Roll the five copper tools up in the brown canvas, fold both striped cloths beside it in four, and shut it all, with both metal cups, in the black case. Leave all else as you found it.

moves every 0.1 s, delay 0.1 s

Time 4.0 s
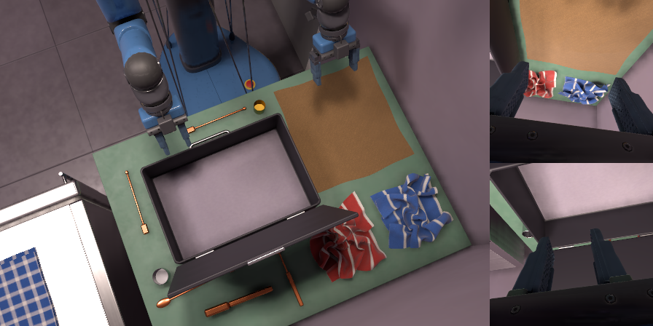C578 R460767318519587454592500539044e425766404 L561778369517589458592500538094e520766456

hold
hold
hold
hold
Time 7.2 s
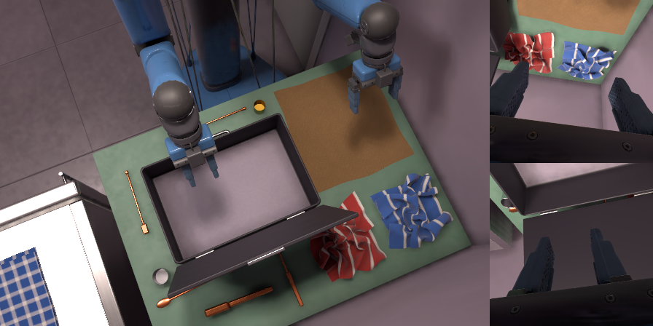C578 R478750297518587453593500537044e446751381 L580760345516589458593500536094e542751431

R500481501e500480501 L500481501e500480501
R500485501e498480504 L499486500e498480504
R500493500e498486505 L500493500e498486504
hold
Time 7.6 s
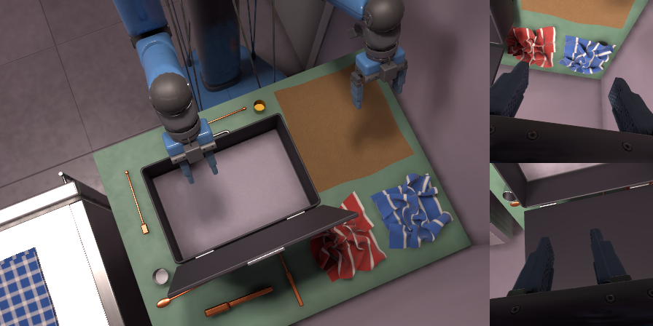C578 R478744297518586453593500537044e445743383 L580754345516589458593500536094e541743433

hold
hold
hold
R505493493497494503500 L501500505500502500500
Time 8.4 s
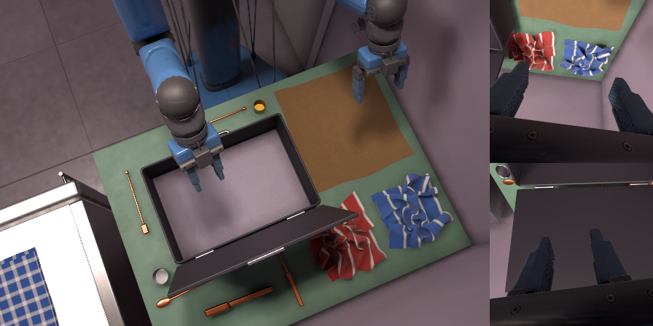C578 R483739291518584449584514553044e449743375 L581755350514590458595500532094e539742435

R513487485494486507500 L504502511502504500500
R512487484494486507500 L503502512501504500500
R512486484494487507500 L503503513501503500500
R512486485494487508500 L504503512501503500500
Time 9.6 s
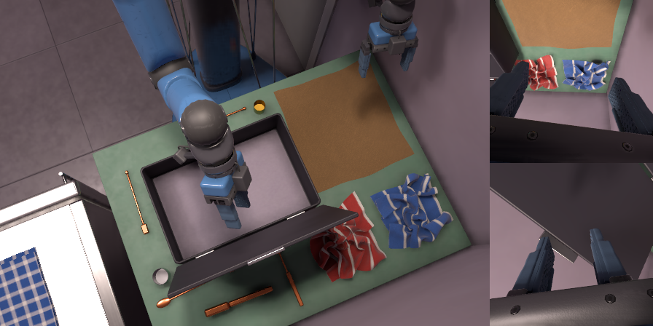C578 R499724271524580444526550583044e461736352 L586759366506592462599500515094e531741437

R509500488501488509500 L504503513502505500500
R509501488500488509500 L503503511502503500500
R508501489500488508500 L502501506502502500500
R505500494501493505500 L500500502
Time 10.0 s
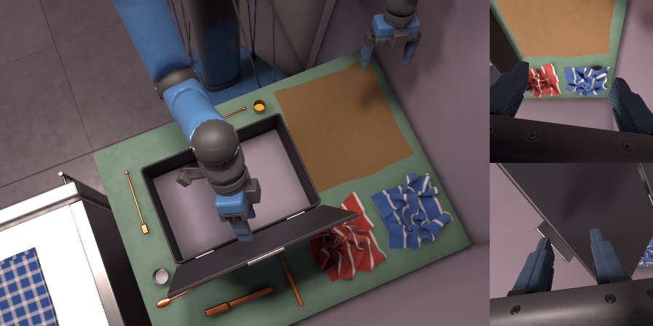C578 R503725265523583450503551586044e464732345 L588760371503593465600500509094e530741436

hold
hold
hold
R500499500
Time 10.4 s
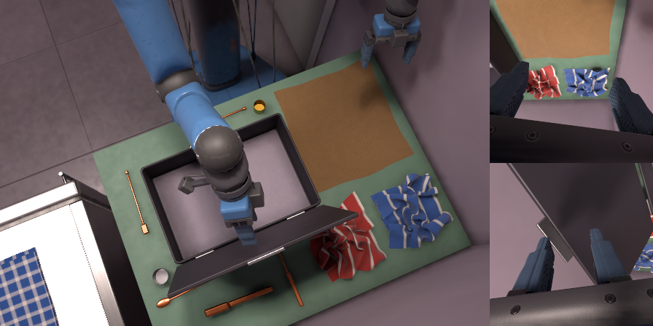C578 R503725265522584451501550586044e465731344 L588760371503594465600500509094e530741436

R501499499500499500500
R504501494500494504500
R507503489500489508500
R509503487500488509500
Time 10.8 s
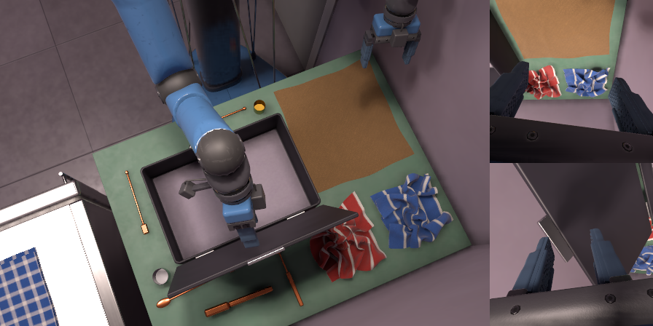C578 R505725262522585453491550586044e466730342 L588760371503594465600500509094e530741436

R510502486501488509500
R509502487501487509500
R508503488500488508500
R506509489500493505500
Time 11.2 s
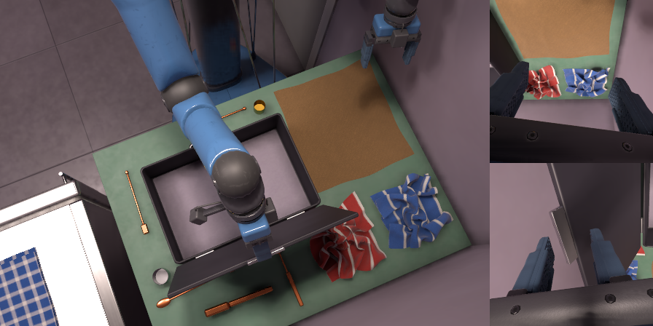C578 R509727256518589457468546583044e470725336 L588760371503594465600500509094e530741436

R504515491
R503517492
R503516492
R502509495
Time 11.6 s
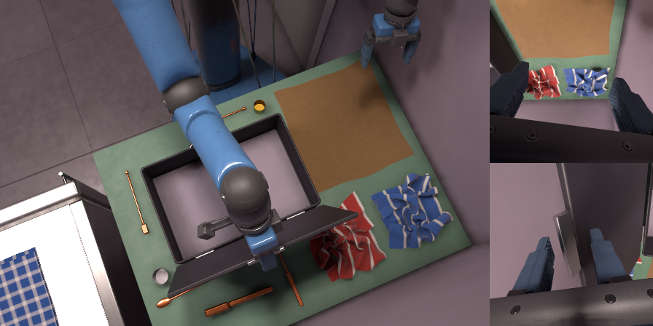C578 R511734252518589458466545582044e470725336 L588760371503594465600500509094e530741436

R500503499
hold
hold
hold
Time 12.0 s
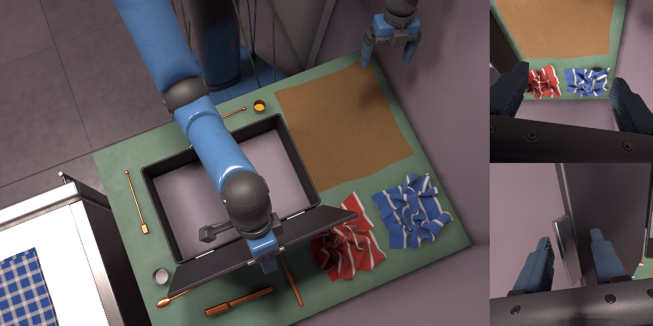C578 R511735252518589458466546582044e470725336 L588760371503594465600500509094e530741436

hold
hold
R500499500
hold
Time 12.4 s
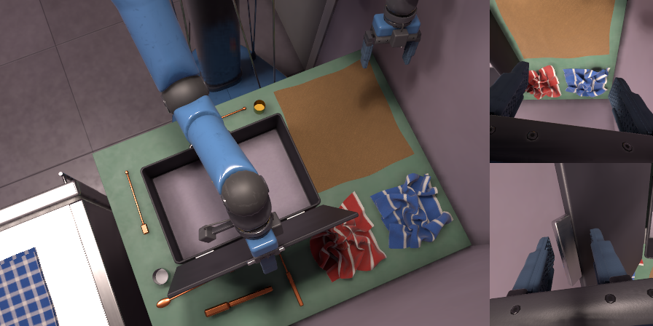C578 R511734252518589458466546582044e470725336 L588760371503594465600500509094e530741436

hold
hold
R498501504
R497503507499500500500
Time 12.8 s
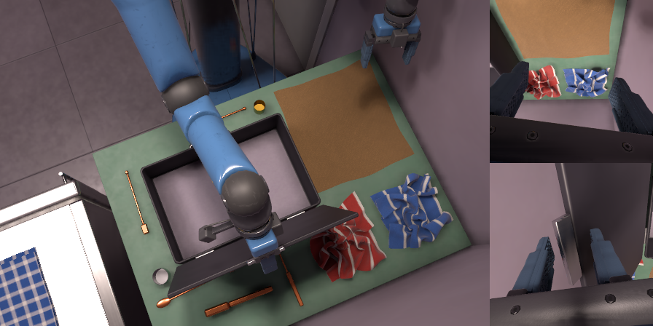C578 R511735252518589458466546582044e469726337 L588760371503594465600500509094e530741436

R496501510498500499500
R495498512498500499500
R494497514498500499500
R493498515498500499500
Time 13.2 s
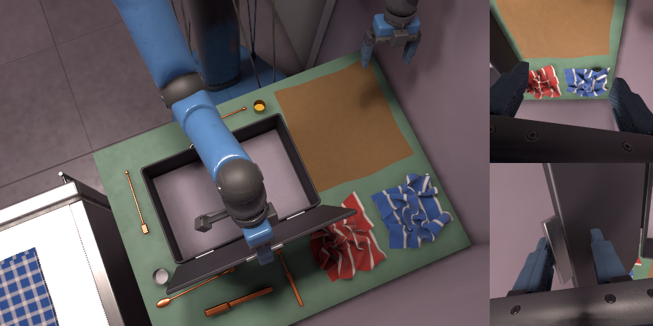C578 R509734257519587455466549581044e467729342 L588760371503594465600500509094e530741436

R493498517498500499500
R493499518498500499500
R493499517498500499500
R492500518497500499500
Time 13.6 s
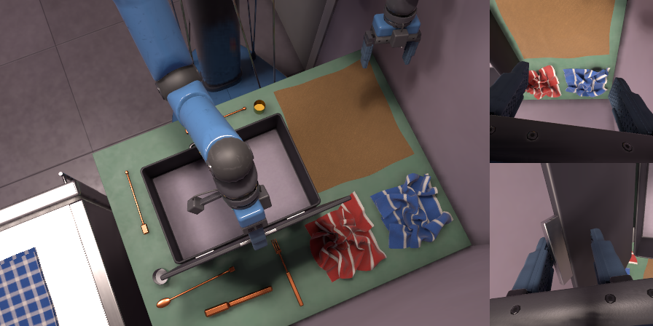C578 R506733265520585452467552579044e464733348 L588760371503594465600500509094e530741436

R492500519497500499500
R492501520498500499500
R491502522497500499500
R490503524496500498500
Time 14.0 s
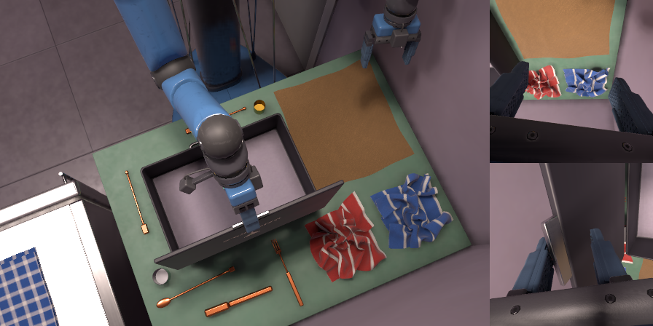C578 R502734274522582447468557576044e460738358 L588760371503594465600500509094e530741436

R490504525496500498500
R489505525497500499500
R489507524497500499500
R490508524496500498500
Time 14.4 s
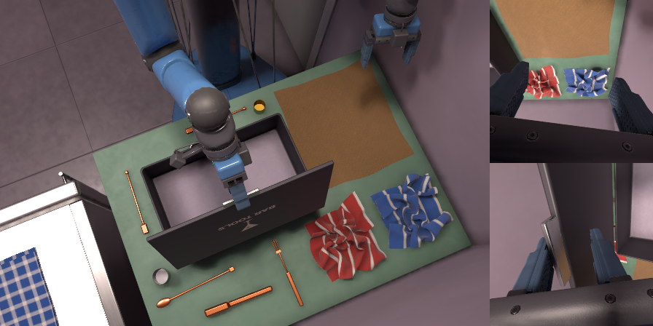C578 R497736285524579443470562572044e452742371 L588760371503594465600500509094e530741436

R491509524496500498500
R490509523496500498500
R490510523496500498500
R491512523497500499500
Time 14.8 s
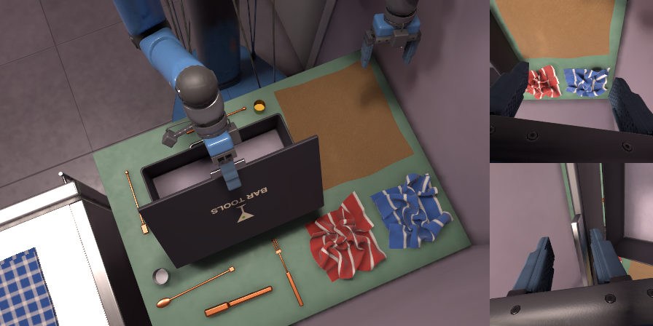C578 R493740296526574438472567568044e443743387 L588760371503594465600500509094e530741436

R491513522497500499500
R491513521496500498500
R491515521497500498500
R491515520497500499500
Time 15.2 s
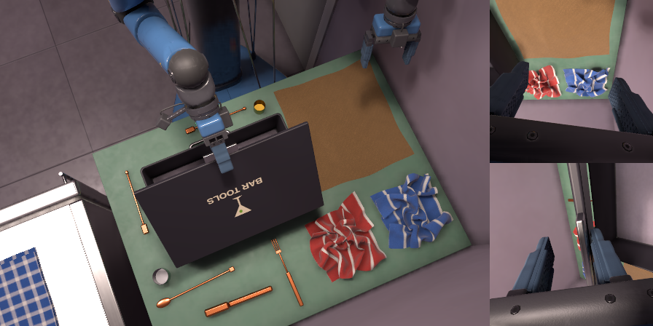C578 R489747305528570435473571565044e432740403 L588760371503594465600500509094e530741436

R492515518497500499500
R494514515498500499500
R497508509
R499502503499500500500
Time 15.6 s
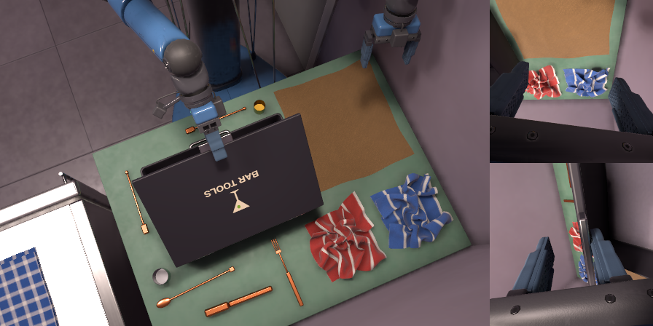C578 R486752312528568432474573563044e424736412 L588760371503594465600500509094e530741436

hold
hold
R497508507499500499500
R494517515498500499500
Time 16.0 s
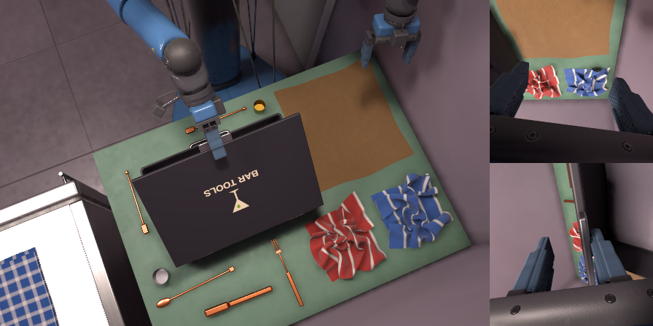C578 R486754313529567431474574562044e421735415 L588760371503594465600500509094e530741436

R493520518497500499500
R493521517497500498500
R493521516497500498500
R494522515497500499500
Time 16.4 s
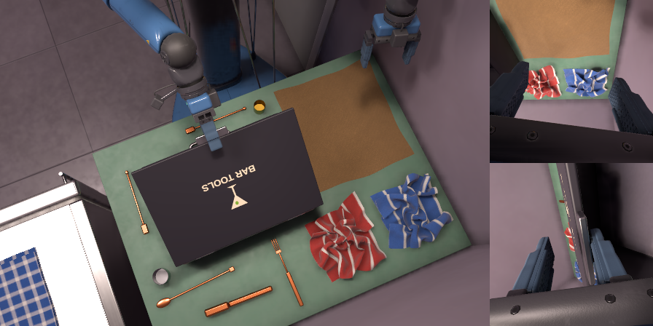C578 R482763321530563428476578558044e411728421 L588760371503594465600500509094e530741436

R494523513
R494524513499500500500
R495525512
R496525511
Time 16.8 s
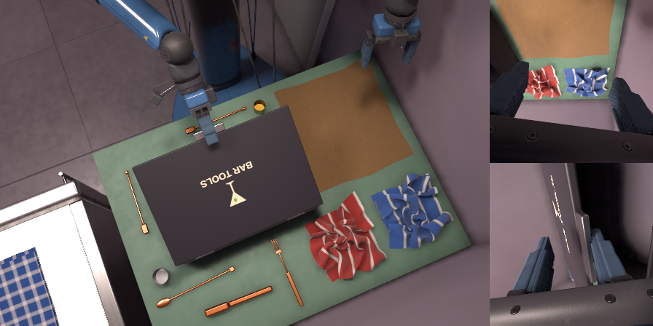C578 R480774326530561427476579557044e403724421 L588760371503594465600500509094e530741436

R496525510
R496525509
R497524508
R498522507
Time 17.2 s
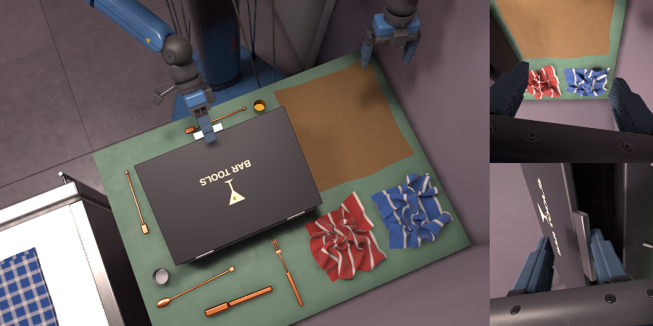C578 R478785330530561427476579557044e399724417 L588760371503594465600500509094e530741436

R498519505
R498518504
R499518503
R499516503
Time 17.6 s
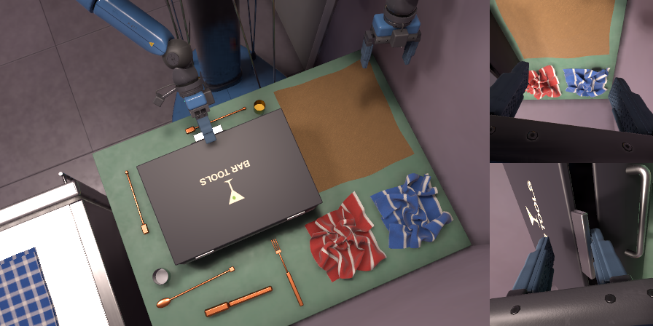C578 R478794332530561427476579557044e398725414 L588760371503594465600500509094e530741436

R499514502
R500514501
R500512501
R500509501
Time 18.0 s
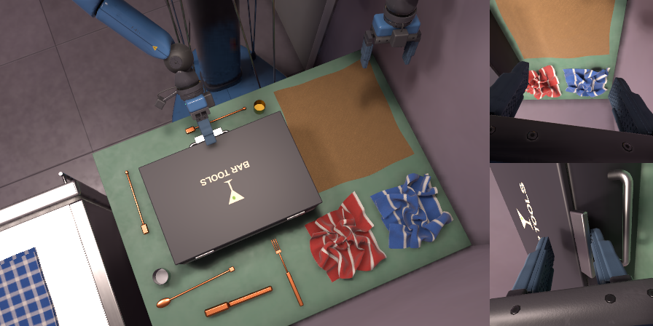C578 R478800332530561427477579557044e399726412 L588760371503594465600500509094e530741436

R499508501
R500507501
R500504500
hold
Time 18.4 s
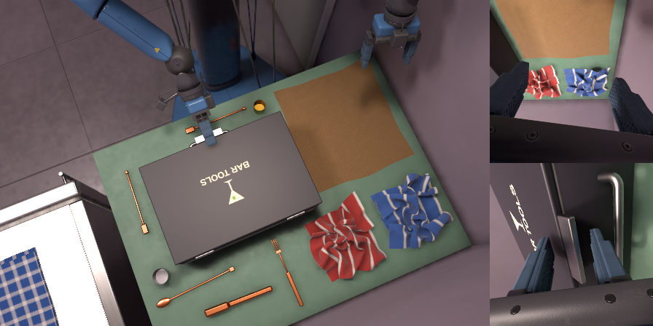C578 R477803333530561427476579557044e400727411 L588760371503594465600500509094e530741436

hold
hold
R497493508501499500500
R494486516
